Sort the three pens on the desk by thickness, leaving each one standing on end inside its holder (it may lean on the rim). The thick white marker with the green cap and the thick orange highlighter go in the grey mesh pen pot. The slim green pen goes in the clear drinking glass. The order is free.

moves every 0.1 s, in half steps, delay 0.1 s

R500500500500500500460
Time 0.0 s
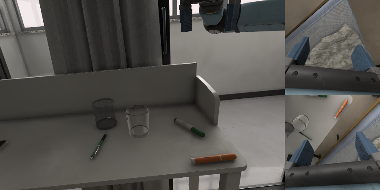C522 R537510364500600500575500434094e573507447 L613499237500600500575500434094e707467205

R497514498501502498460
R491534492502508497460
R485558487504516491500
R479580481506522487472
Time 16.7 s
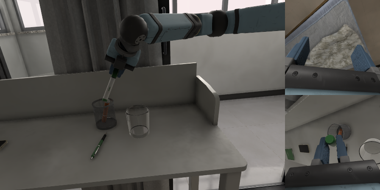C522 R473541407457574552588546508019e571512445 L613499237500600500575500434094e707467205

R450490517516470484500
R448488520516470484500
R448490520514472483500
R456498516512478486500
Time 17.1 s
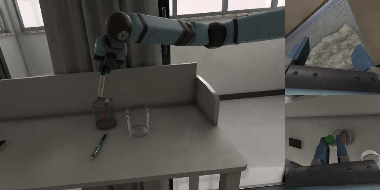C522 R462538411456574550589531532019e567521438 L613499237500600500575500434094e707467205

R466504511508484491500
R481504507505492496500
hold
hold
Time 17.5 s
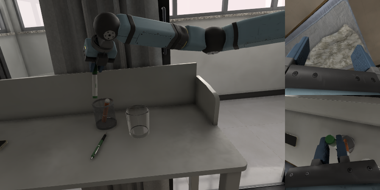C522 R454539413456575550587521545019e564524431 L613499237500600500575500434094e707467205

R502498501500500500500
R502504501
R502526501
R503550502
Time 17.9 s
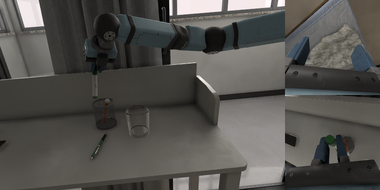C522 R454540414456575550587522545019e564524431 L613499237500600500575500434094e707467205

R501572503
R499586502
R500588500
R499578497
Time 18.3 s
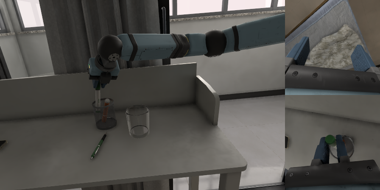C522 R455556414456574550587521545019e566528433 L613499237500600500575500434094e707467205

R499558497
R501538498500500500512
R500516500
R500504500
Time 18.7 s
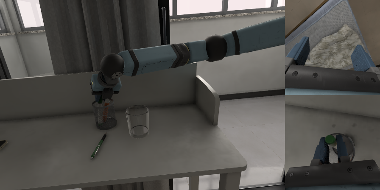C522 R455568414456574550587521545030e566532432 L613499237500600500575500434094e707467205

hold
hold
hold
R506482487
R510466471497502498500
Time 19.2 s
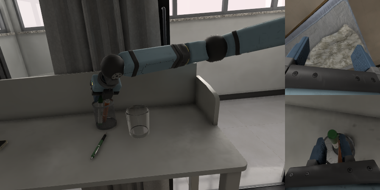C522 R454568414456575550587521545031e566532432 L613499237500600500575500434094e707467205

R510466449487508494500
R509480429480516491506
R506496424475522488500
R503508427473522486500
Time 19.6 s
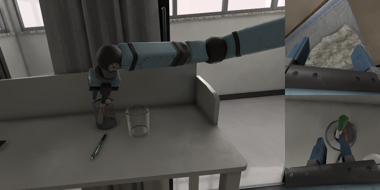C522 R457561403462580545590522538031e564534426 L613499237500600500575500434094e707467205

R502514433475522488500
R501518438475522488500
R499522441473520486500
R499526441473520486500
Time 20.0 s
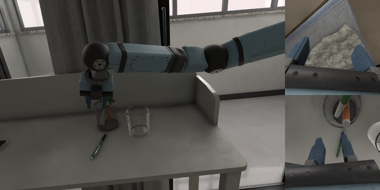C522 R457564388477592533597518517037e559538411 L613499237500600500575500434094e707467205

R499530441475522488500
R496534442475522488500
R496540442473522486500
R497546445473520489500
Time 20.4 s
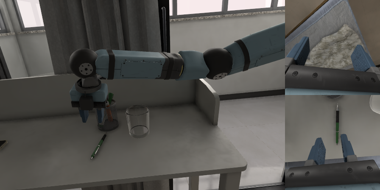C522 R457571375492598516600509498037e556538396 L613499237500600500575500434094e707467205

R498546460481516492500
R498538477487510494500
R500522490492504497500
hold
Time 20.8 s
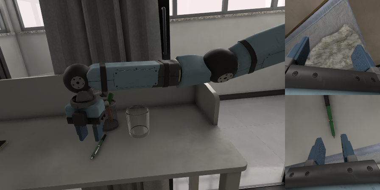C522 R456581366500600501599500485037e554537386 L613499237500600500575500434094e707467205

hold
hold
hold
R499524502
R499546504500502500500
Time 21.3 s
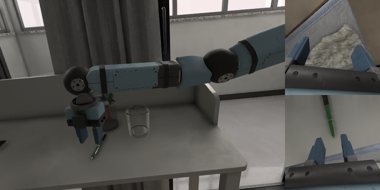C522 R456581365500600500599500485037e554537386 L613499237500600500575500434094e707467205

R501556503
R499552502
R500538500
R500524500
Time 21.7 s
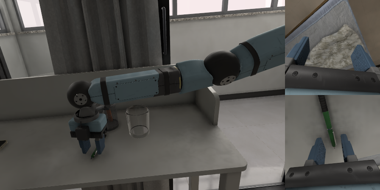C522 R456592366500600500599500484037e554538382 L613499237500600500575500434094e707467205

R499514502
hold
hold
R500508500500500500463
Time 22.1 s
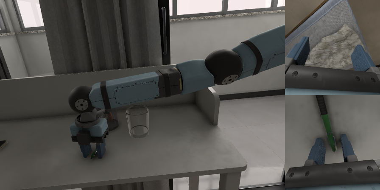C522 R456595366500600500599500484037e554537381 L614499237500600500575500434094e707467205

hold
hold
hold
hold
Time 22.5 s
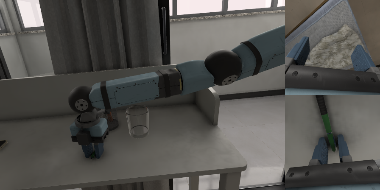C522 R456595366500600500599500484025e554538381 L613499237500600500575500434094e707467205

hold
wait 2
R500486500
R501462496498498499500
R506436492486492495500
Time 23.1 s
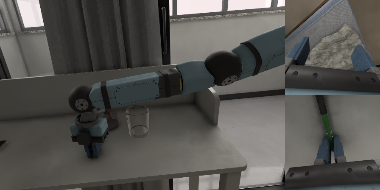C522 R456595366500600500599500484011e555538382 L613499237500600500575500434094e707467205

R511418488476486493500
R514420493471482493500
R515430496470480491500
R517436500468480490500
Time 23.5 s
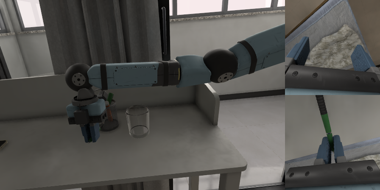C522 R458578364505599485600494494011e555538388 L613499237500600500575500434094e707467205

R521438502468480490500
R524442504470480491500
R524446507470482491500
R527448511471482490500
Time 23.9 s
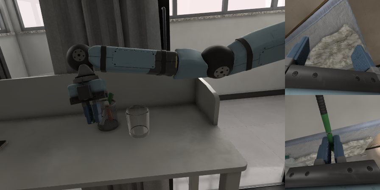C522 R463564364515592464599488512011e554535392 L613499237500600500575500434094e707467205

R527450514471480490500
R529450517470480491500e502490526
R533452520470482491500e506486552
R536456522468482490500e508478571
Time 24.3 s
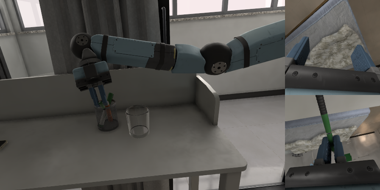C522 R469553367528580447595486529011e554534397 L613499237500600500575500434094e707467205

R538456526468480490500e512470576
R543458526470480491500e514470575
R546460529470482491500e519472576
R549464531469482489500e522474571
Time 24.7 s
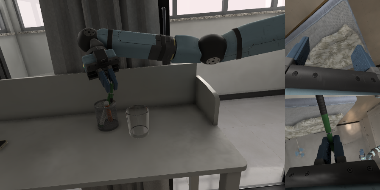C522 R477543372541564435588489546011e557528413 L613499237500600500575500434094e707467205

R554470534469482489500e528478572
R562484537470480491500e533482576
R566498538471482493500e536486575
R551516528480488494500
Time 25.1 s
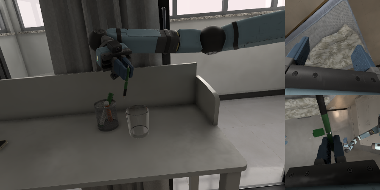C522 R490536379555544429580496560011e563523429 L613499237500600500575500434094e707467205

R529530515489492495500
R511524505495496497500
R503510502
hold
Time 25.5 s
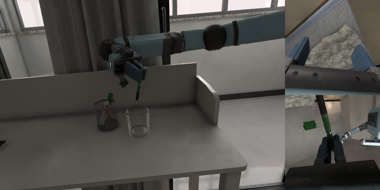C522 R497540383561534429576500565011e567523437 L613499237500600500575500434094e707467205

hold
R498524499
R497548501
R499566502
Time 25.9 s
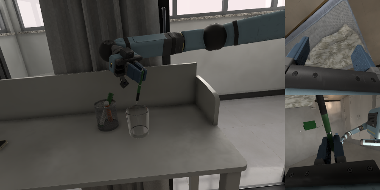C522 R497541384561534429576500565011e567523437 L613499237500600500575500434094e707467205

R499574502
R499572502
R500566500
R500550500
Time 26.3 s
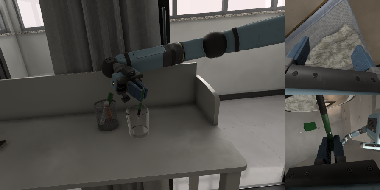C522 R497558384561534429576500565011e567530434 L613499237500600500575500434094e707467205

R500532500500500500511
R500514500
hold
hold
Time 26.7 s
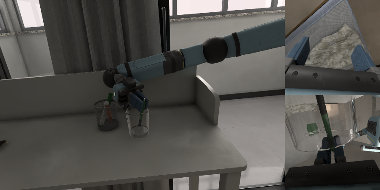C522 R497566384561534429576500565017e567534431 L613499237500600500575500434094e707467205

hold
hold
R500478500e499482509
R500450500
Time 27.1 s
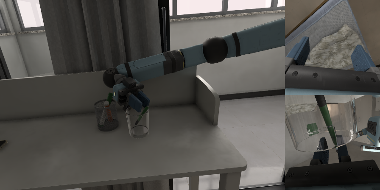C522 R497566384561534429576500565022e567534431 L613499237500600500575500434094e707467205

R500424500
R500408500500500500538
R503400499
R507400500
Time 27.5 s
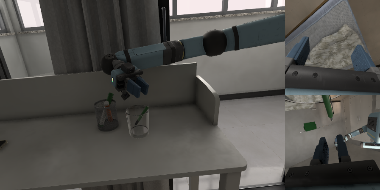C522 R497550384561534429576500565022e567526435 L613499237500600500575500434094e707467205

R517406500
R524418500
R524442500
R522462500
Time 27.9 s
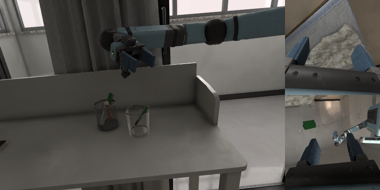C522 R500530384561534429576500565060e569516442 L613499237500600500575500434094e707467205

R513482499
hold
hold
hold
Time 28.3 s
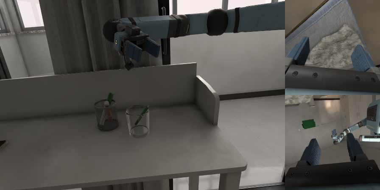C522 R504524383561534429576500565060e571510445 L613499237500600500575500434094e707467205

hold
hold
hold
hold
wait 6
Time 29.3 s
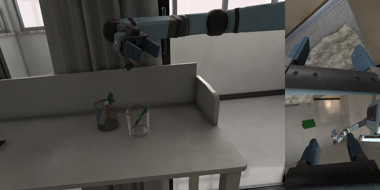C522 R503525384561534429576500565060e571510445 L613499237500600500575500434094e707467205

hold
hold
hold
hold
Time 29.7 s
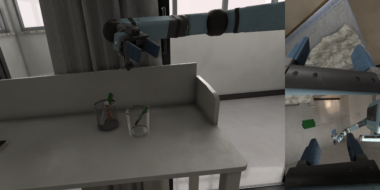C522 R503525384561534429576500565060e571510445 L613499237500600500575500434094e707467205

done
